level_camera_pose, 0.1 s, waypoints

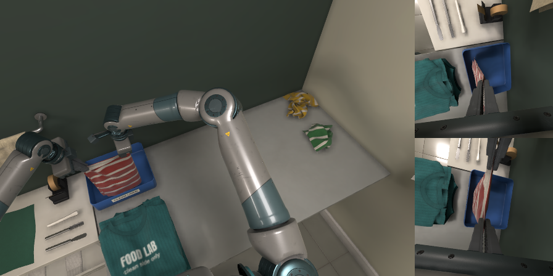R -368 816 558, -25 96 15, -40 -25 88, 5. L -507 818 496, 6 96 29, -41 -24 88, 4. Base. Camera 1119, -3 79 61, 100 4 0
R408704389475596515460475588005 L373705374506596529459476588004 B500500500

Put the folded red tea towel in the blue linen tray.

R408708390474596514459476588000 L373709374506596528459477588006
